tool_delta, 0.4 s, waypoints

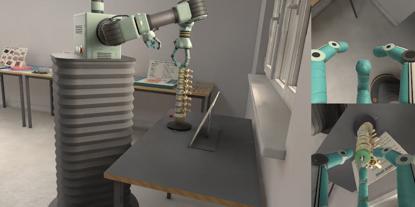R 158 147 1487, 0 100 0, 100 0 -7, 43, tips 0 -30 146, 26 15 147, -25 15 146. L -2 88 1888, 44 80 40, 83 -20 -52, 43, tips 0 29 138, 34 -20 147, 18 11 95. Base. Camera 523, 1 25 97, 100 -5 0

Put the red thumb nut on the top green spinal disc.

R498502474500500498501t500500500i500500500m500500500 L483510521502494501523t500531508i495503500m455473551 B500500500
